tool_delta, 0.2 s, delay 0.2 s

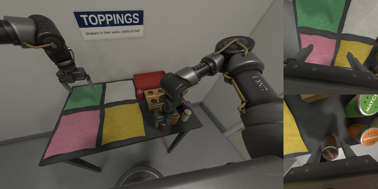R 122 515 262, 0 100 -1, 98 0 22, 63. L -343 363 397, 0 100 0, 99 0 15, 110. Base. Head -9 46. Camera 569, 0 72 70, 100 0 0

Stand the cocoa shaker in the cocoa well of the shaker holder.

R500500500500500500442 L500500500 B500500500
